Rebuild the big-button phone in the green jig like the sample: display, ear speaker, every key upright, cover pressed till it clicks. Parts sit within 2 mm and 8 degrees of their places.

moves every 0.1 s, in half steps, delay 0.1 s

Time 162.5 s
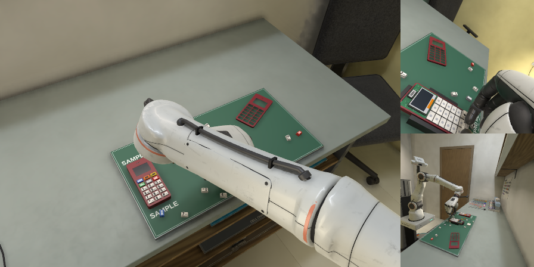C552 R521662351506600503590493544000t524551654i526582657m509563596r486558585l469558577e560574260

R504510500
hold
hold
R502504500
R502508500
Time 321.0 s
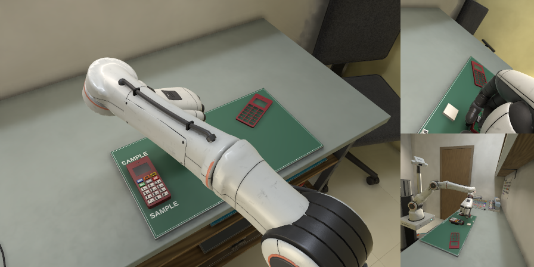C552 R489661380508600503581492558005t524548655i525586657m509562605r486557593l470555585e535597283

R455530529502490504500
R472528519502494504500
R487522509502496504500
R494516505
R500506502
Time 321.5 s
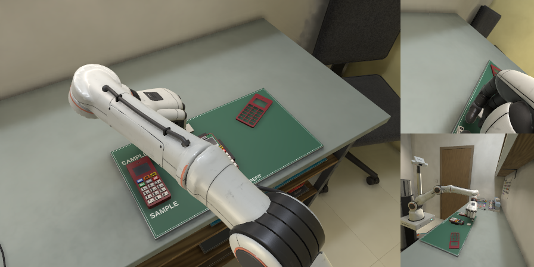C552 R481669385506600504578492562005t524548655i525586657m509562605r486557593l470555585e530604287

hold
hold
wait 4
R504498500
hold
hold
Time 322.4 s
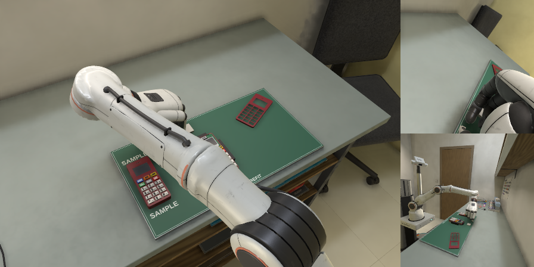C552 R481669385506600505578492562005t524548655i525586657m509562605r486557593l470555585e531604287

hold
R502500498
R502502498500498500500
R502508498
R502510498
R502508498
R502502500
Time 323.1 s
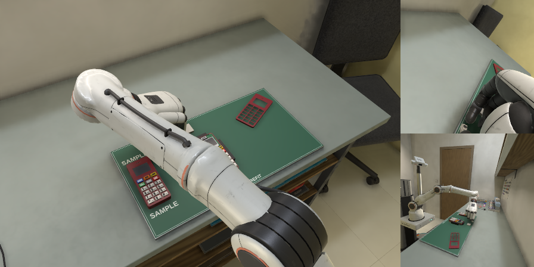C552 R481671385506600505577492563005t524548655i525586657m509562605r486557593l470555585e531603287

hold
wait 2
Rt501505500i501494500
hold
Rt500504500i501494500
Rt500500499i500498498
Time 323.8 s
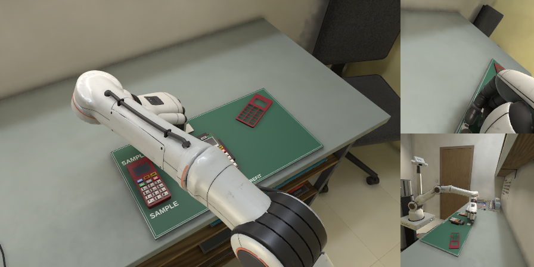C552 R481671385506600505577492563000t525551655i526582658m509562605r486557593l470555585e531604287

Rt500502498i500496497m500500497r500500498l501500497
Rm500499495r500500496l501500496
Rr500500496
Rm500500495r500500496l500501496
hold
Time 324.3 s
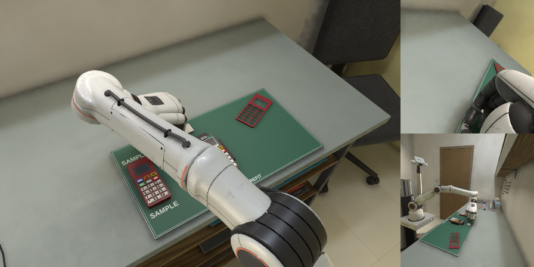C552 R481671385506600505577492563000t524550655i526581657m509561600r486557589l470556581e531604287

Rm500501497r499501497l500501497
hold
R502492498m500500498r499502498
R502480498
R504468498500498500500
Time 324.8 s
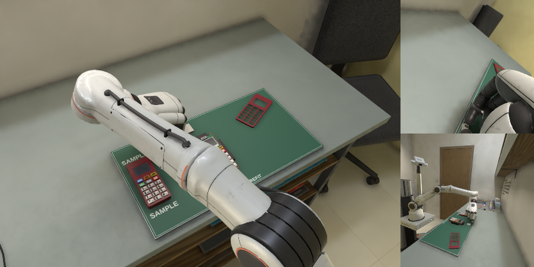C552 R481670385506600505577492563000t524550655i526581657m510562596r486559585l469557577e531603287

R508462497500492500500
R513460493500482500500
R521458488500468500500
R527466485500456500500
R532480481500448502500
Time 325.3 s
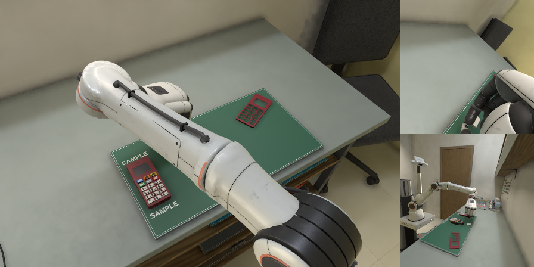C552 R485660383505600506556492582000t524550655i526581657m510562595r486559585l469557577e540590279

R534492477500442502500
R536494474500438502500
R540496476500436502500
R538496476500436502500
R536496476500438502500
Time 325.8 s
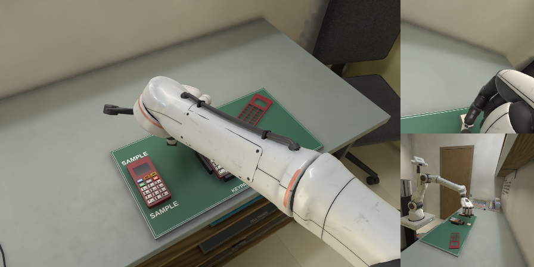C552 R493659377502600507507493600000t524550655i526581657m510562595r486559585l469557577e561574263

R534494479500444502500
R532496481500448502500
R529496485500454504500
R525498487500460504500
R521498488500464502500
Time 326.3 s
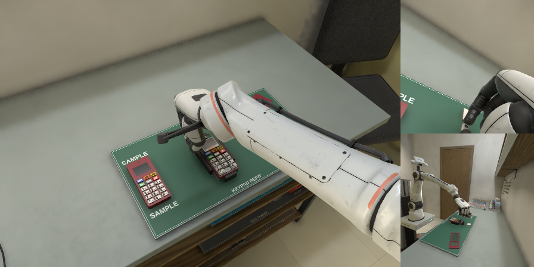C552 R501659372498600507461493592000t524550655i526581657m510562595r486559585l469557577e573570255

R521498488498466500500
R521498488498466500500
R521498488498464502500
R519498488498464502500
R521500486498462502500
